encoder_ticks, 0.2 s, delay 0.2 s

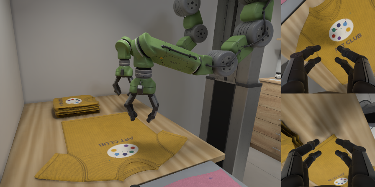R joints 8 -27 60 72 131 133 -21, 427 -244 119, 0 0 -100, -81 59 1, 42, tips 18 -30 146, 18 27 146, -18 28 146, -18 -28 146. L joints -12 -3 41 69 130 135 -74, 497 108 119, 0 0 -100, 81 -58 1, 42, tips 18 31 146, 18 -27 146, -18 -27 146, -18 27 146. Torso joints 812. Base. Camera 797 678 379, -44 -86 -26, -89 45 3
2135,1740,2730,2871,3538,3564,1812,42,18,-30,146,18,27,146,-18,28,146,-18,-28,146,1911,2008,2516,2833,3525,3584,1205,42,18,31,146,18,-27,146,-18,-27,146,-18,27,146,812,0,0,2048

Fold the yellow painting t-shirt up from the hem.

2103,1796,2686,2821,3583,3492,1726,46,18,-31,147,18,31,147,-18,31,147,-18,-31,147,1967,1992,2474,2867,3546,3549,1336,47,18,32,146,18,-32,147,-18,-32,147,-18,32,147,812,0,0,2048
